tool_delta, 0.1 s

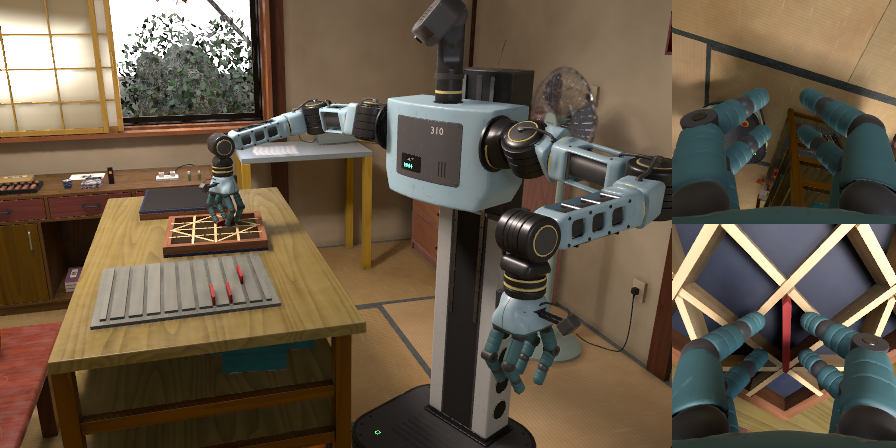R -331 539 1692, 0 100 1, -84 -1 54, 28, tips 19 -23 132, 19 21 131, -19 21 131, -19 -23 131. L 275 499 783, 3 100 -4, -86 0 -51, 24, tips 19 20 131, 19 -20 131, -19 -20 130, -19 21 131. Base. Camera 587, 0 31 95, 100 0 0

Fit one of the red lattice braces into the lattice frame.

R500493487503501501501t500499500i500500500m500500501r500502500 L500500500500500500501t500500500i500499500m500500500r500500500 B500500500
